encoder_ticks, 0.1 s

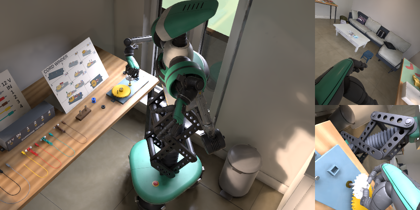R joints -42 40 25 118 87 -90 -144, 212 -317 87, 39 26 -88, -66 75 -7, 6, tips 19 31 107, 19 60 108, 7 45 62, -10 43 56, -22 42 51. L joints -27 53 103 144 66 -114 107, 221 501 570, 85 -1 -53, 8 -99 15, 96, tips 15 12 123, 21 -106 124, 4 -106 125, -13 -107 122, -28 -104 102. Torso joints 342. Base. Camera 460 1377 1613, -18 -67 -72, -98 18 8
1575,2507,2337,3392,3043,1029,414,6,19,31,107,19,60,108,7,45,62,-10,43,56,-22,42,51,1738,2655,3215,3689,2802,747,3271,96,15,12,123,21,-106,124,4,-106,125,-13,-107,122,-28,-104,102,342,0,0,2048

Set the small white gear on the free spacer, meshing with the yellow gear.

1579,2514,2327,3394,3033,1031,400,0,19,36,105,20,53,104,7,45,62,-10,43,56,-21,42,51,1738,2655,3215,3689,2802,747,3271,96,15,12,123,21,-106,124,4,-106,125,-13,-107,122,-28,-104,102,342,0,0,2048
